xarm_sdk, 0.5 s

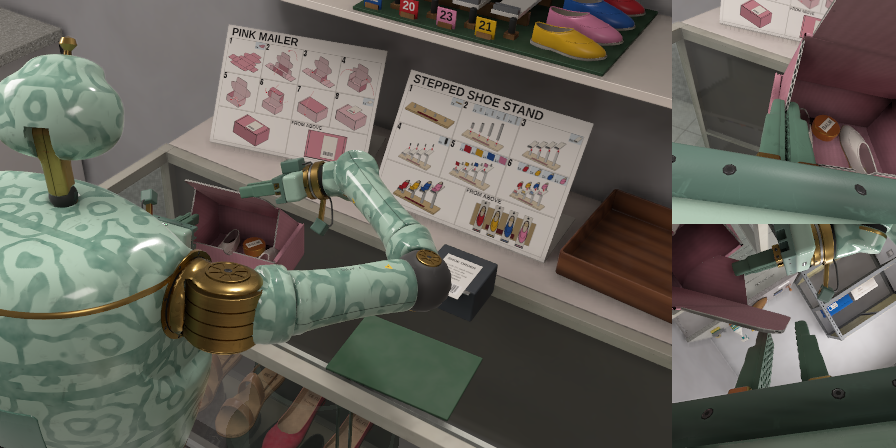R 460 -41 243, -18 93 -32, -94 -6 34, 23. L 473 110 118, 96 5 -28, 5 -100 -1, 2. Base. Camera -617 -700 1105, 73 33 -60, 42 -91 2
right.set_servo_cartesian([460.1, -41.2, 243.3, 133.3, 61.8, -129.6])
right.set_gripper_position(176)
left.set_servo_cartesian([473.1, 110.1, 117.5, -178.1, -73.4, 1.2])
left.set_gripper_position(14)
base.move(0.0, 0.0, 0.0)

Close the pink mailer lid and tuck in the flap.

right.set_servo_cartesian([435.1, -41.9, 195.5, 222.1, 60.3, -48.4])
left.set_servo_cartesian([473.6, 110.7, 118.0, -179.0, -73.8, 2.1])
left.set_gripper_position(1)
base.move(0.1, 0.0, 0.0)
